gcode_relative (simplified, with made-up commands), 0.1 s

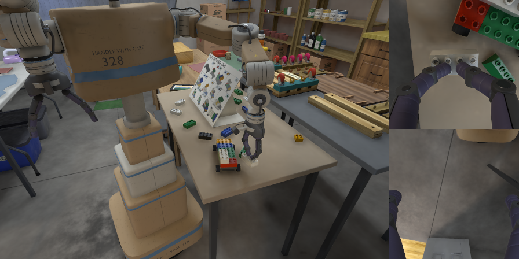R 319 -261 306, 0 0 -100, 0 100 0, 126, tips 0 -74 146, 0 74 147. L 480 283 78, 0 0 -100, -99 10 0, 6, tips 0 10 146, 0 -12 148. Base. Camera 933 -205 604, -73 41 -54, 50 86 -3

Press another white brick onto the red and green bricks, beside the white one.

T2 G91 G1 X-9.6 Y-11.7 Z16.4 A-0.3 B-0.2 C-5.7 S0.0
